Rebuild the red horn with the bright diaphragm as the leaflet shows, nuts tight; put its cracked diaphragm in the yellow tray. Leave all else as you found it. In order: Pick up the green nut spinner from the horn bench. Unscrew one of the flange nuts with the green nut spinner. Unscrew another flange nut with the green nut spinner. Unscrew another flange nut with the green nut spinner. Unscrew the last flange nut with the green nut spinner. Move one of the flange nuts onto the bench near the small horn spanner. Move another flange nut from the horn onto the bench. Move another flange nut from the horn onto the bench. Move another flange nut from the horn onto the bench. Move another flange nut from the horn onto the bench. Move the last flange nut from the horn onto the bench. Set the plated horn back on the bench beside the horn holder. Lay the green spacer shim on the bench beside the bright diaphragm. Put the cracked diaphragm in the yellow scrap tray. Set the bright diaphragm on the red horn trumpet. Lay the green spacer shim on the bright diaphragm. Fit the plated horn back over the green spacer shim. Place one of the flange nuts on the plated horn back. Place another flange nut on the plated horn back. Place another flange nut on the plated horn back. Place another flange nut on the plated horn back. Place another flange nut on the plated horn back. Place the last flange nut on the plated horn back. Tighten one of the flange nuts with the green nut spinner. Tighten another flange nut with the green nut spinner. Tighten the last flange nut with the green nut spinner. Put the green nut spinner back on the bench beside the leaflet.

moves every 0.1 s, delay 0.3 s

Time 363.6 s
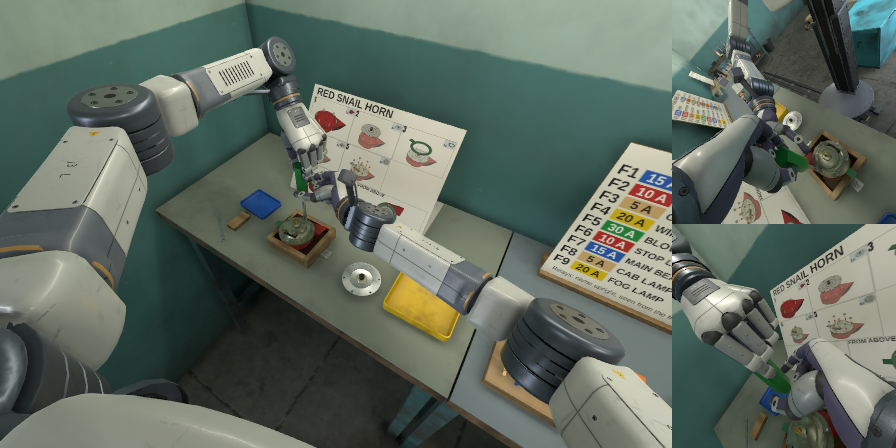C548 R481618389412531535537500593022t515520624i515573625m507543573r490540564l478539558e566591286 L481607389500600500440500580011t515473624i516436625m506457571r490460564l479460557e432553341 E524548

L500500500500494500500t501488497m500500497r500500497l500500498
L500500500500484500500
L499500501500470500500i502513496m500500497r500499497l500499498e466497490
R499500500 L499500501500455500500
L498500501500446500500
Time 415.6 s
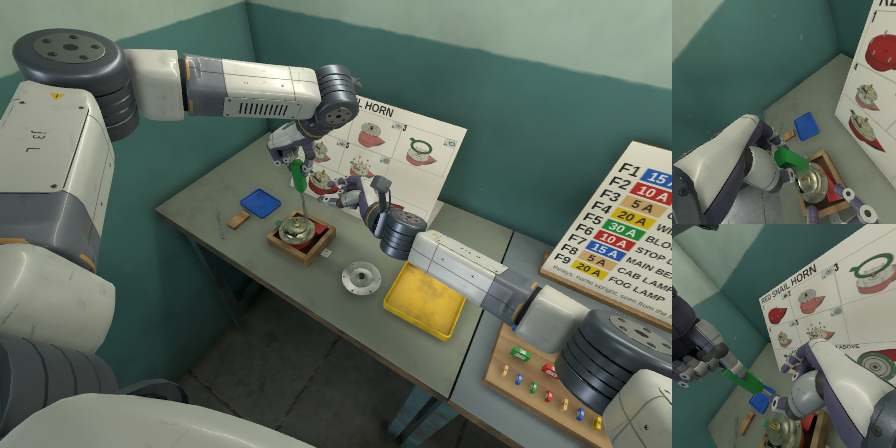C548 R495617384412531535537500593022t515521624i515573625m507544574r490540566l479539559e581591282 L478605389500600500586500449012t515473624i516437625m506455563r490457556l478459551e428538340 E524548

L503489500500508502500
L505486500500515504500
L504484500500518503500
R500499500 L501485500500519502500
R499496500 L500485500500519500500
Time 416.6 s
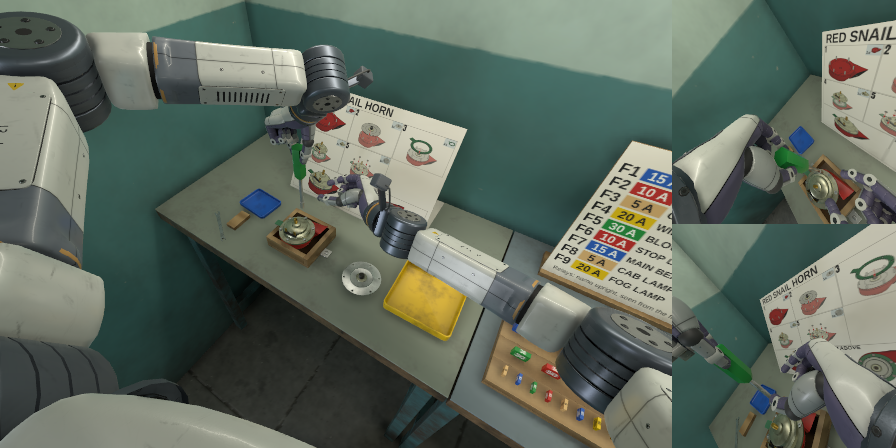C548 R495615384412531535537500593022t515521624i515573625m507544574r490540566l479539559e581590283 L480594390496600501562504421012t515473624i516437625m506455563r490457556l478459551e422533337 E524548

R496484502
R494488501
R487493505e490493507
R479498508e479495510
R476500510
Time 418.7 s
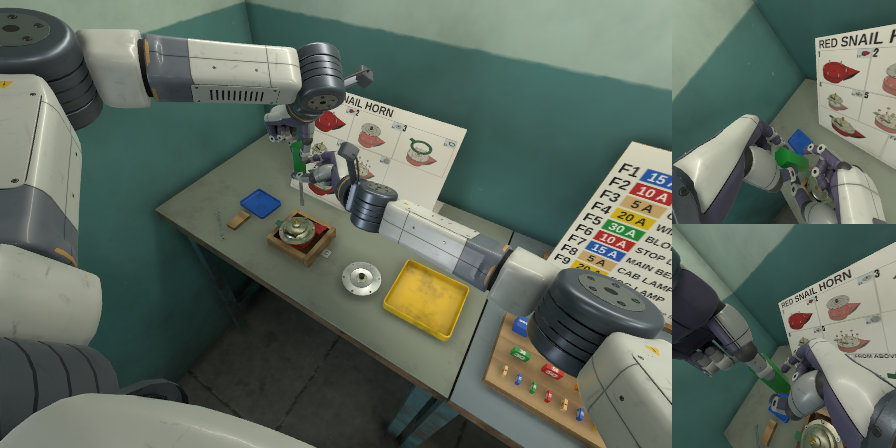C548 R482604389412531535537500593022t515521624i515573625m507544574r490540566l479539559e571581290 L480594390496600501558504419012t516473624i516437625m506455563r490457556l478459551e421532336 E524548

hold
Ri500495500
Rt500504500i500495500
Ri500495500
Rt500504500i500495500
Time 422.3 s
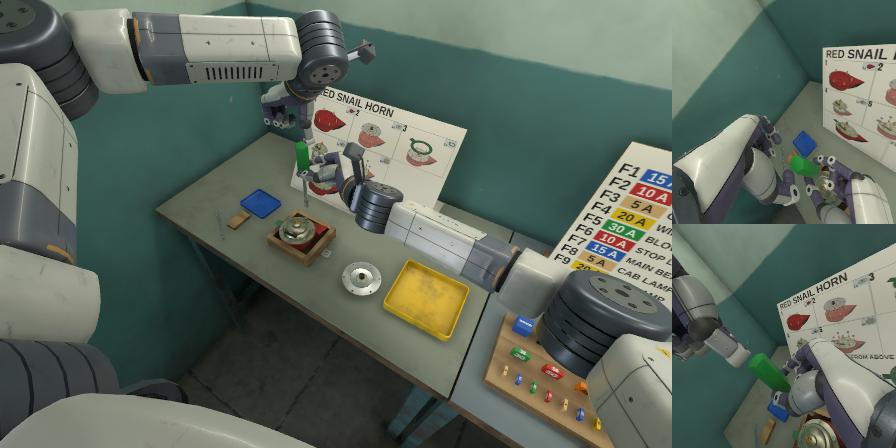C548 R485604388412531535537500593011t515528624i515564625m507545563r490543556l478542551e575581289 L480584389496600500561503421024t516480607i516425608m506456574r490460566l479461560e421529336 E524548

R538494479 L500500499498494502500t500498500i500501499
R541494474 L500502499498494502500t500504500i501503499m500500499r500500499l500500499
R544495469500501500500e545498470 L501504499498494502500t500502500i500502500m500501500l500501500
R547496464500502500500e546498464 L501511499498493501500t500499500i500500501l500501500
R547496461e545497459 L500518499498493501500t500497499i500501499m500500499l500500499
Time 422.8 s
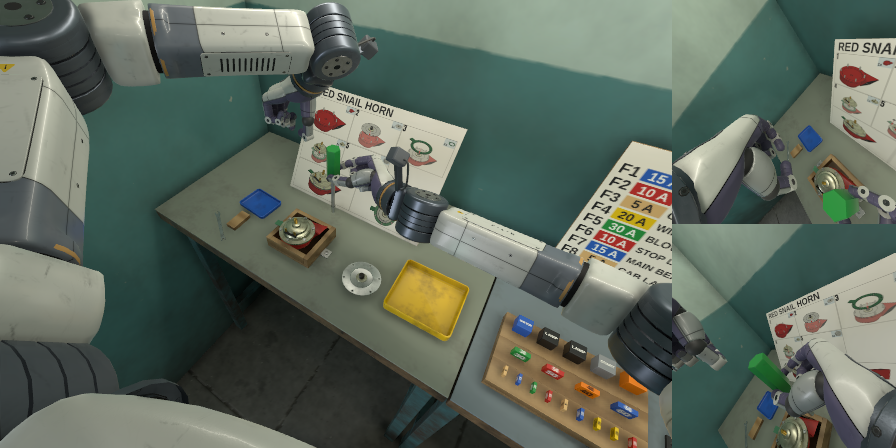C548 R502601380412531535537500593011t515528624i515564625m507545563r490543556l478542551e593579282 L480584389493600496570502428008t517469606i518437608m506456574r490460566l479461560e426528337 E524548

R547496460500501501500e542496456 L500527500498494501500t500497500i499500500m500499500l500499500
R548496460500502500500e540493453 L500534501498494501500t500499499i500502499
R548497461e536492450 L500538501498494501500t500498501i500500501m500500501r500500501
R548496461500501500500e532491447 L500540500498493502500t500498500i500502500m500501500r500500501
R548496460500501501500e529489444 L500540500498493502500t500499501i500499501
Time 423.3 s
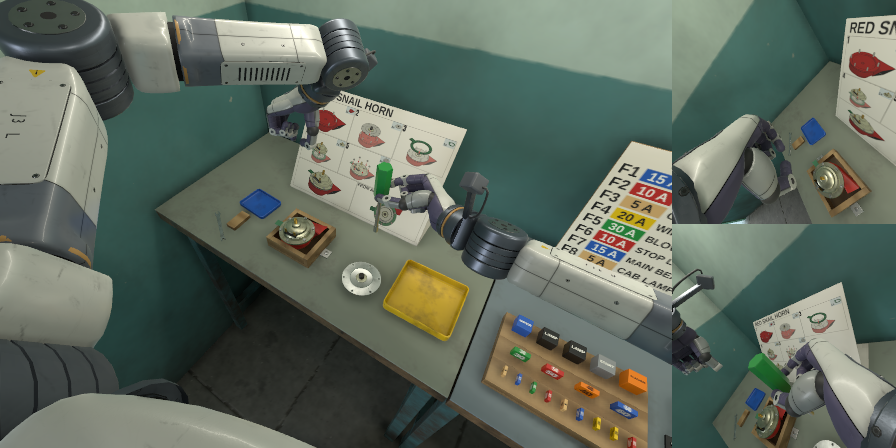C547 R526598362413531538540500592011t515528624i515564625m507545563r490543556l478542551e616578264 L480591388492599492577501437006t517469606i518439607m506456574r490460565l479461559e430531339 E524548

R548496460500502501500e525486443 L500540500498494501500i500499500
R548496460500502500500e521484441 L500540501498494500500
R547496460e516482440 L499540500498494501500
R547496460500501500500e510483440 L500540500498494501500m500499500
R548497460500502500500e506481439 L500538500498494501500
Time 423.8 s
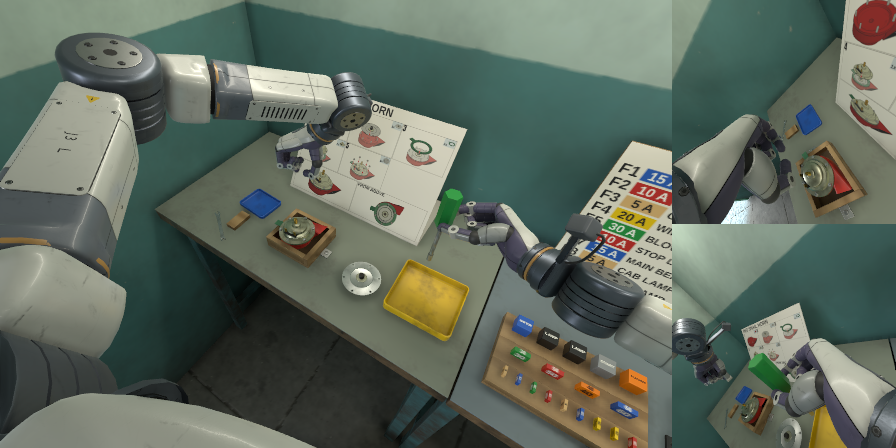C548 R551596341414531541543500590011t515528624i515564625m507545563r490543556l478542551e632572236 L480611388490599487584501446004t517467607i518439608m507457574r490460566l478461560e436541342 E524548

R548496460 L500535500499495500500
R547496461500501500500 L500530500499496500500
R543496464500501500500 L500524500
R537497469500501500500 L500518500500499500500
R527498478 L500511501
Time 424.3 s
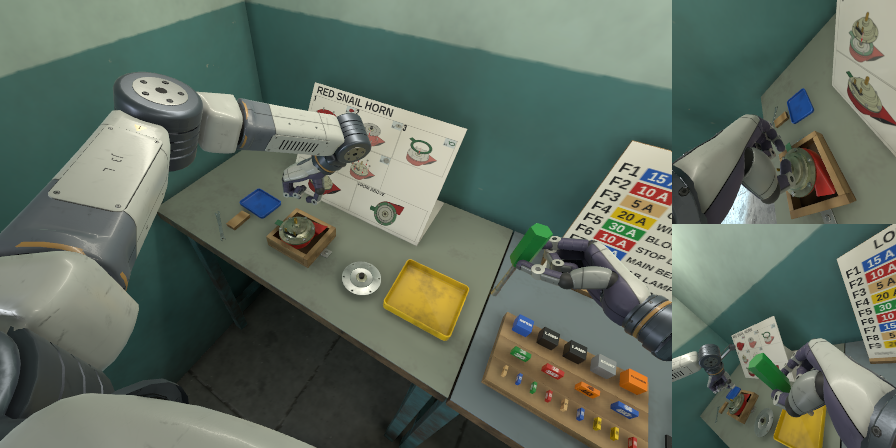C548 R573594323416531544546500589011t515528624i515564625m507545563r490543556l478542551e637563205 L480630388491598482589500455005t517467607i518439608m507456574r490460566l478461560e443552343 E524548

R518499485500501501500 L500507501
R509499493 L500503501
R503500498500500500500
hold
R500500500
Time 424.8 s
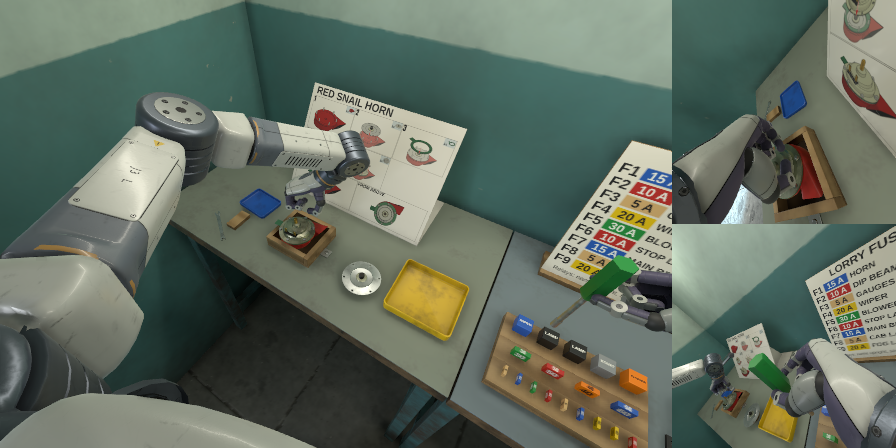C547 R593592307416531545548500588011t515528624i515564625m507545563r490543556l478542551e635554187 L480640389491598481590500457005t517467607i518439608m507456574r490460566l478461560e446557343 E524548

hold
L499503500
L499509501
L499513502
L499512502
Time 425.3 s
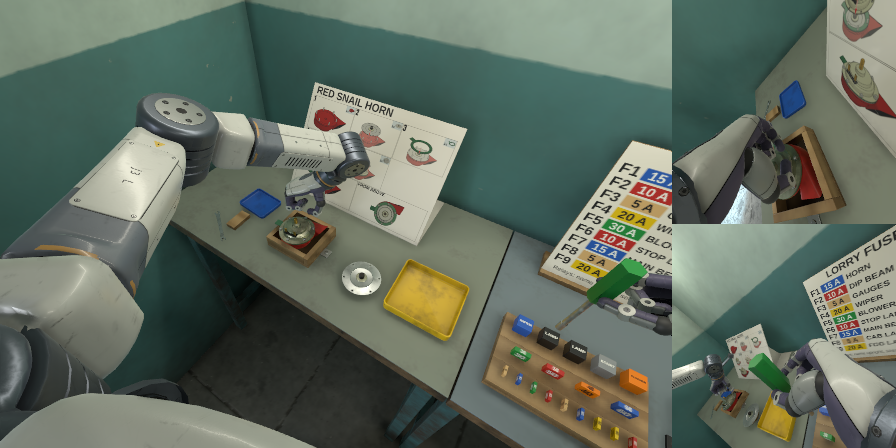C548 R594592306416531545548500588011t515528624i515564625m507545563r490543556l478542551e634553186 L480640389491598482590500457005t517467607i518439608m507456574r490460566l478461560e446557343 E524548

L499509501
R500500500 L500507499
L501505499
hold
hold
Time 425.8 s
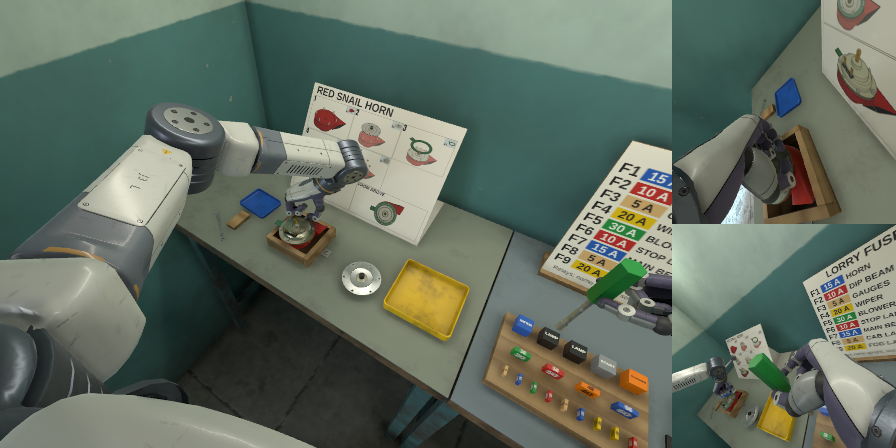C548 R594593306416531545548500588011t515528624i515564625m507545563r490543556l478542551e634553186 L479646389491598481590500457005t517467607i518439608m507456574r490460566l478461560e447560343 E524548

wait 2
Lt500496500i500505500
Lt500495500
Li500505500
Li501505500
Lt500504500i501505500
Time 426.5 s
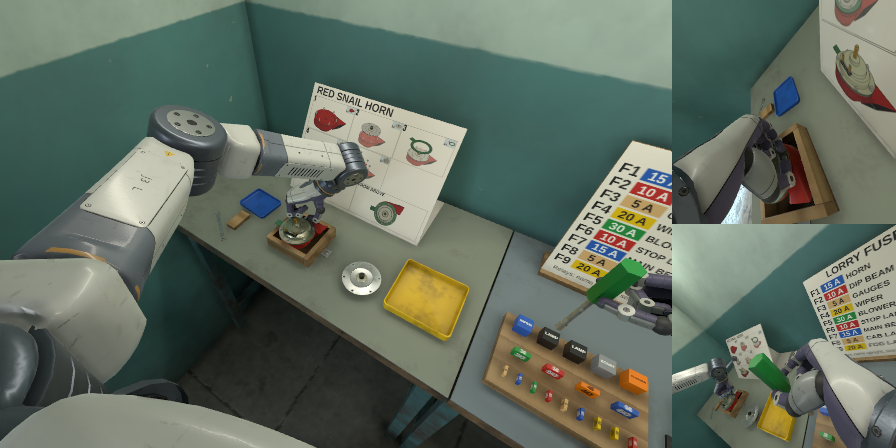C548 R594593306416531545548500588011t515528624i515564625m507545563r490543556l478542551e635553186 L480646389491598482590500457002t517465607i518441608m507456574r490460566l478461560e448561343 E524548

Lt500503499i500503500
Lt501499498i500501499m500500499r500500499l500500499
Li500501498m500500497r500500497l500500497
L500500500t500496498i500502498l501500497
Lt500497499m500500497r500500497
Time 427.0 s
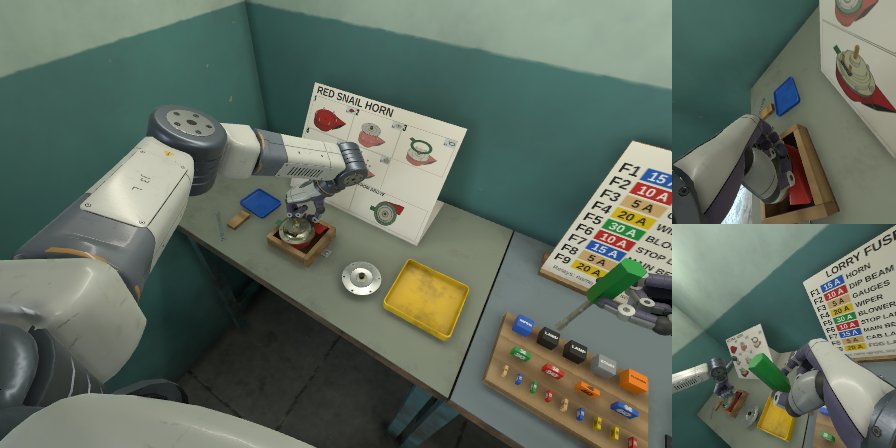C548 R594593306416531545548500588011t515528624i515564625m507545563r490543556l478542551e635553186 L480646389491598482590500457000t517466607i519447608m507456574r490460566l478461560e448561343 E524548

Lt500498499m500500497r500500497l501499498
Li500502499m500500497
Lr500499498
hold
hold
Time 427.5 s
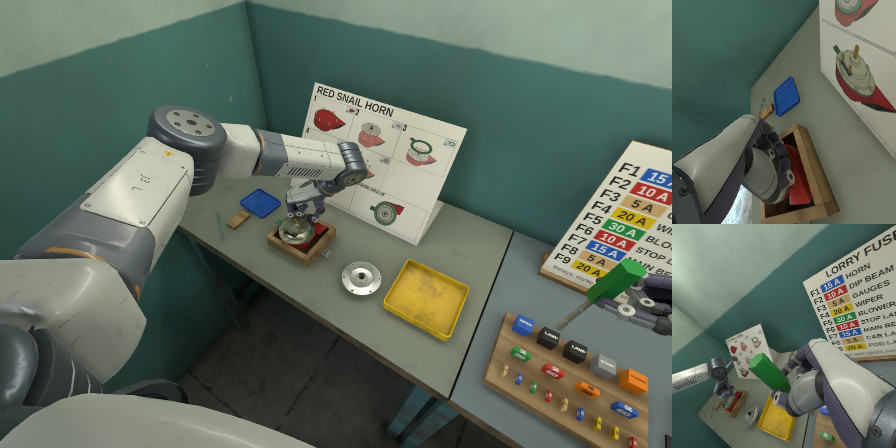C548 R594593306416531545548500588011t515528624i515564625m507545563r490543556l478542551e635553186 L480646389491598482590500457000t518464606i519446607m507456569r490460562l479460556e447561343 E524548

L500498500
L500496500
L500495500
L500494500
L499493500
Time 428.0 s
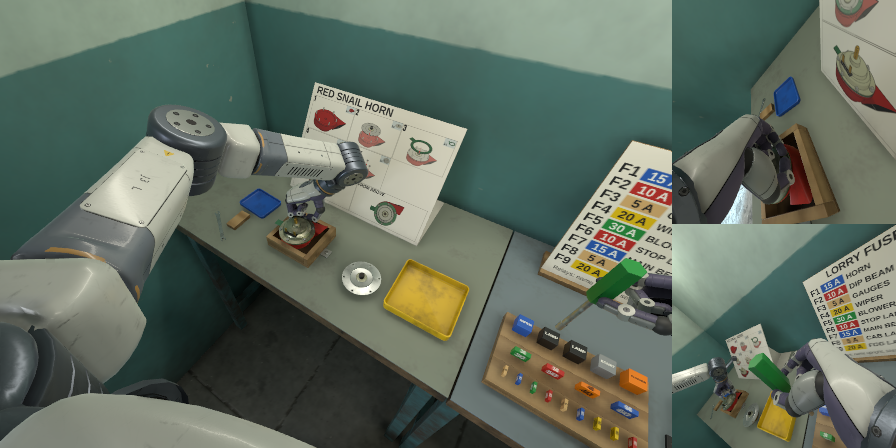C548 R594593306416531545548500588011t515528624i515564625m507545563r490543556l478542551e634553186 L480646389491598482590500457000t518464606i519446607m507456568r490459561l479459555e447561343 E524548

L497490499499503500500
L494483498499507500500
L486477496500511500500
L475477493500516500500e460477496
L464482490500519500500e451477492
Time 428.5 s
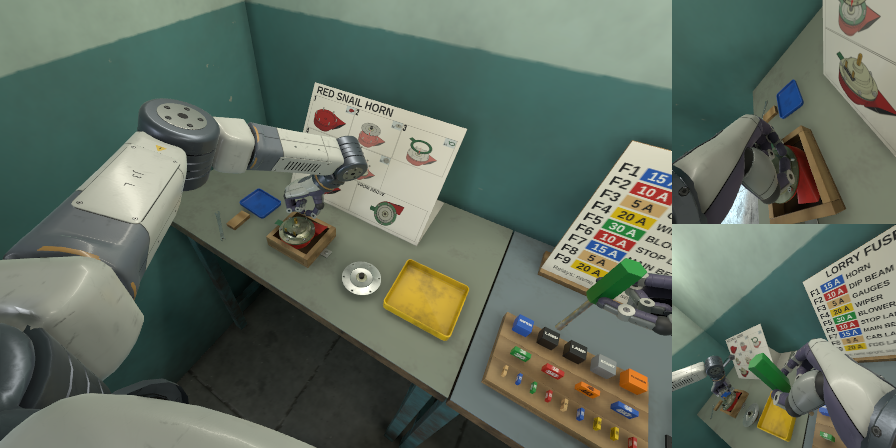C548 R594593306416531545548500588011t515528624i515564625m507545563r490543556l478542551e634553186 L479642389491598481589500455000t518464606i519446607m507456568r490459561l479459555e446559343 E524548

L455490488500521500500e443482485
L450499486500521500500e439489479
L451505486499521500500e444494476
L457512488499521500500
L466522490500521500500t500497499e461510475
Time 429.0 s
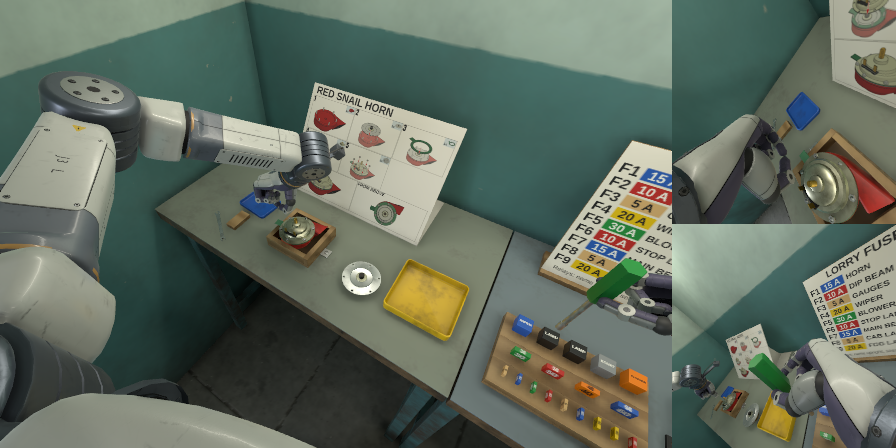C548 R594593306416531545548500588011t515528624i515564625m507545563r490543556l478542551e634553186 L462633385485598486571500429000t518464606i519446607m507456568r490459561l479459555e424549339 E524548

L475532493500521500500l500500499e470516480
L481538495500520500500i501503499m500500499r500499499e478516484
L485538495500518500500e483518486
L489533496500515500500
L492525498500510500500t500496499r500500499
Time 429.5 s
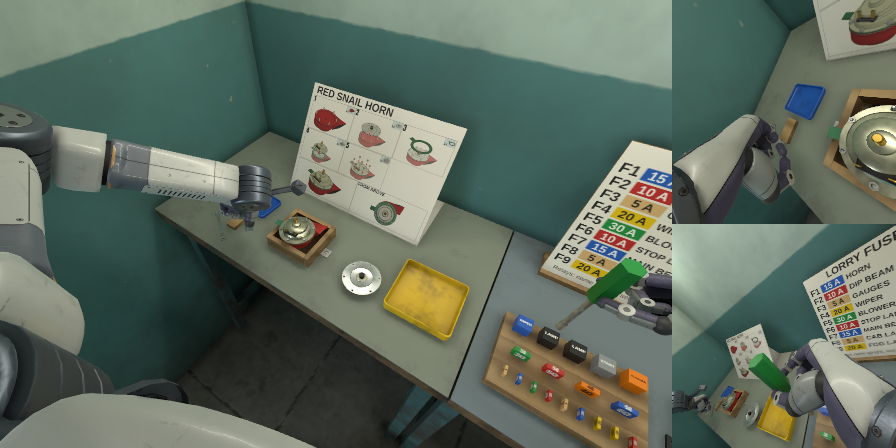C547 R594592306416531545548500588011t515528624i515564625m507545563r490543556l478542551e635553186 L443643380481598491539500408000t518464606i519446608m507456568r490459561l479459555e401551328 E524548

L496517499501505499500
L498510500501502499500m500500499l500500499
L499507500
L500504500
hold
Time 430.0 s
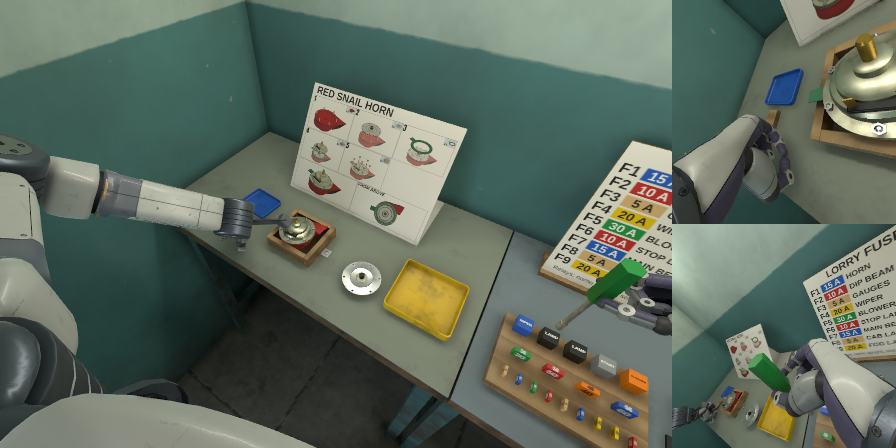C548 R594593306416531545548500588011t515528624i515564625m507545563r490543556l478542551e635553186 L439657378480598496521500402000t517464607i520446608m507456567r490458559l479459554e397557324 E524548

hold
Lt500498499i500502499
Lt500499500i500501500
Rt501511497i502487496 Lt500502500i500498500
Lt500504500i500496500
Lt500505500i500494500
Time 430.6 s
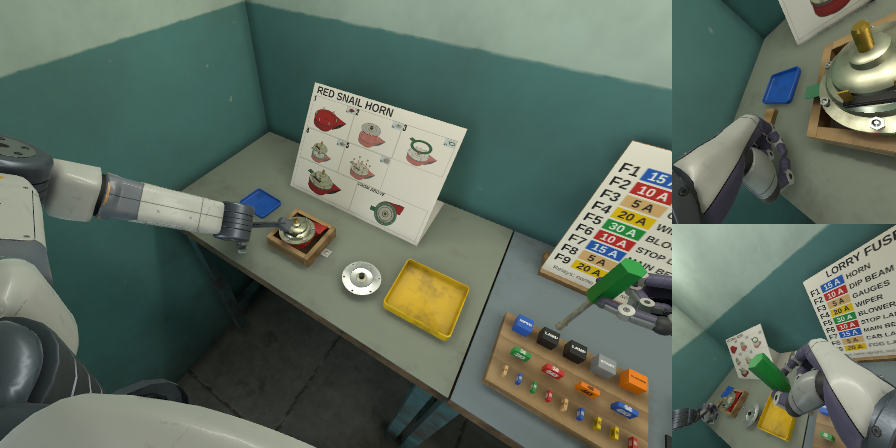C548 R594593306416531545548500588011t515528624i515564625m507545563r490543556l478542551e635553186 L439658378480598496521500402000t517464607i519446608m507456566r490459559l478459553e397558324 E524548

Lt500502500
hold
hold
Li499499500
hold
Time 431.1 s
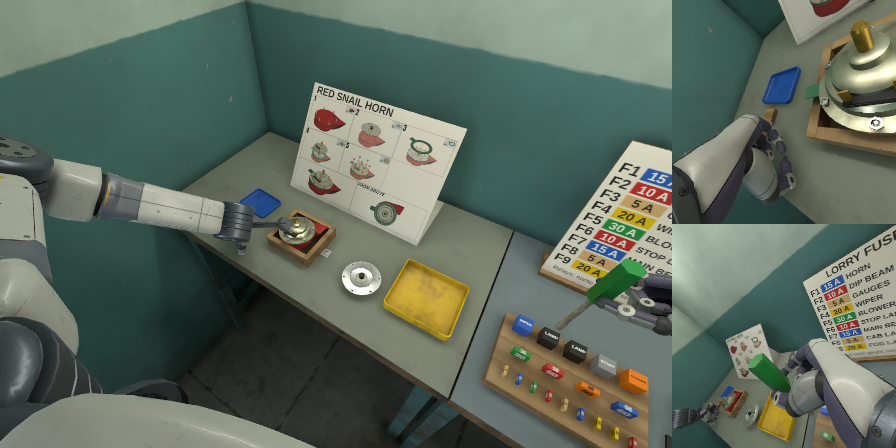C548 R594593306416531545548500588011t515528624i515564625m507545563r490543556l478542551e635553186 L439659378480598496521500402004t517468607i519441608m507456566r490459559l478459553e397558324 E524548

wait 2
L500499500i501500500
L500497500
L500492501500502500500i500499500m500500502r500500502l500500502
L502485501500505498500m500501505r500500503l501502503
L505476502500511496500i499499500m500500506r500500504l501502503
L509468503500519493500m499500505l501501503
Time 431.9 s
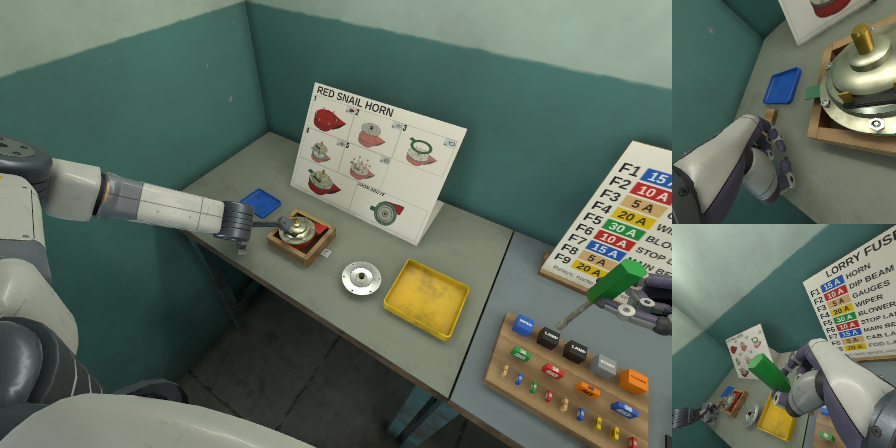C548 R594593306416531545548500588011t515528624i515564625m507545563r490543556l478542551e634553186 L439658378480598496520500402004t517467607i519440608m507456566r490459559l478459553e397558324 E524548

L512462504500526491500l500500502
L515460505499530489500m500500502r500500502
L519463508497531488500l500500502
L525471512496530489500m500500501
L531481514496529490500r500501501
